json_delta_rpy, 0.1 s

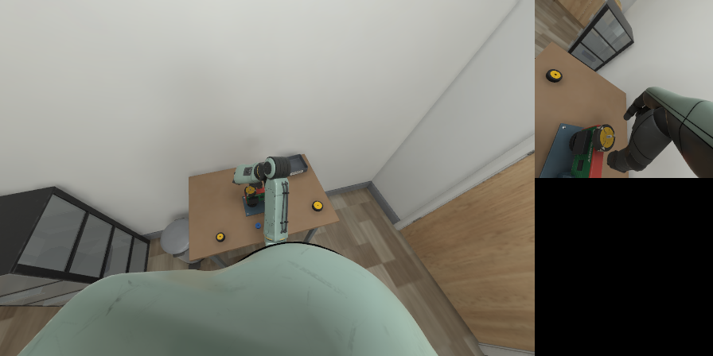R 457 300 197, 32 10 -94, -24 97 2, 48, tips 19 10 149, 19 102 150, 8 53 90, -13 48 80. Base. Head 26 54. Camera 96 32 854, 53 26 -81, 44 -90 0

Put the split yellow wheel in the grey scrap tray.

{"arm": {"position": {"x": -0.1, "y": -2.2, "z": -7.0}, "rotation": {"roll": 0.0, "pitch": 0.0, "yaw": 0.5}, "grip": 0.39, "thumb": {"thumb_x": 0.0, "thumb_y": 1.0, "thumb_z": 0.0}, "index": {"index_x": 0.2, "index_y": -3.0, "index_z": 0.0}}}
